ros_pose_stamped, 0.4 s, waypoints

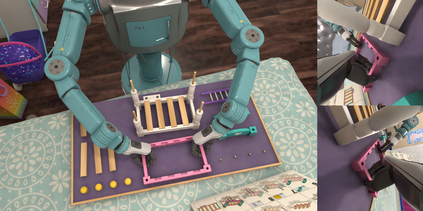R 734 -118 31, 47 0 -88, 0 100 0, 7, tips 15 36 124, 23 58 125, 6 58 125. L 734 115 30, 47 0 -88, 0 100 0, 7, tips 16 -35 124, 24 -57 125, 6 -57 125. Base. Camera 916 -65 876, -45 5 -89, 18 98 -3
right_pose: {position: {x: 0.7336, y: -0.1179, z: 0.0306}, orientation: {x: 0.003, y: 0.970, z: 0.001, w: 0.241}}
right_gripper: {position: 0.0067}
right_thumb: {thumb_x: 0.0155, thumb_y: 0.0361, thumb_z: 0.1236}
right_index: {index_x: 0.0234, index_y: 0.0576, index_z: 0.1251}
right_middle: {middle_x: 0.0058, middle_y: 0.0580, middle_z: 0.1246}
left_pose: {position: {x: 0.7338, y: 0.1153, z: 0.0304}, orientation: {x: 0.002, y: 0.970, z: 0.000, w: 0.242}}
left_gripper: {position: 0.0071}
left_thumb: {thumb_x: 0.0156, thumb_y: -0.0353, thumb_z: 0.1239}
left_index: {index_x: 0.0237, index_y: -0.0574, index_z: 0.1249}
left_middle: {middle_x: 0.0063, middle_y: -0.0574, middle_z: 0.1248}
base: {forward: 0.0000, left: 0.0000, turn_left: 0.000}

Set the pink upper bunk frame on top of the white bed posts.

right_pose: {position: {x: 0.7335, y: -0.1177, z: 0.0476}, orientation: {x: 0.010, y: 0.971, z: 0.000, w: 0.239}}
right_gripper: {position: 0.0005}
right_thumb: {thumb_x: 0.0165, thumb_y: 0.0531, thumb_z: 0.1177}
right_index: {index_x: 0.0217, index_y: 0.0481, index_z: 0.1214}
right_middle: {middle_x: 0.0055, middle_y: 0.0493, middle_z: 0.1207}
left_pose: {position: {x: 0.7338, y: 0.1162, z: 0.0465}, orientation: {x: -0.001, y: 0.971, z: 0.002, w: 0.239}}
left_gripper: {position: 0.0000}
left_thumb: {thumb_x: 0.0169, thumb_y: -0.0494, thumb_z: 0.1190}
left_index: {index_x: 0.0227, index_y: -0.0507, index_z: 0.1226}
left_middle: {middle_x: 0.0054, middle_y: -0.0506, middle_z: 0.1217}
base: {forward: -0.0004, left: -0.0007, turn_left: 0.000}
